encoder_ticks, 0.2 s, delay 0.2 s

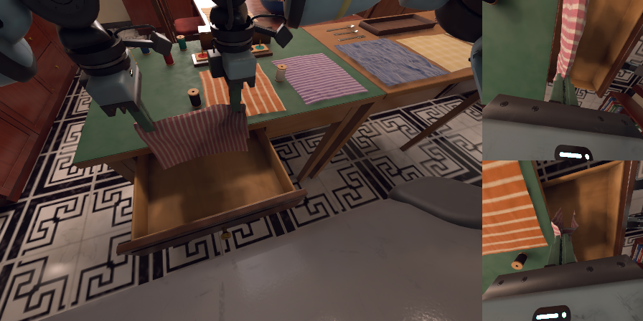R joints 150 26 -102 95 -69 87 -24, 531 -99 888, 0 1 -100, -100 0 0, 2. L joints 138 26 -86 95 101 -98 -20, 526 95 886, 0 0 -100, -100 0 0, 2. Torso joints 246. Base. Camera 228 -21 1132, 52 -16 -84, -30 -96 0
3760,2340,882,3124,1267,3032,1776,2,3621,2345,1065,3132,3203,938,1822,2,246,0,0,2048

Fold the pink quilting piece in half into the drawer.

3719,2343,852,3145,1225,2982,1787,1,3584,2352,1028,3153,3164,989,1826,1,246,0,0,2048
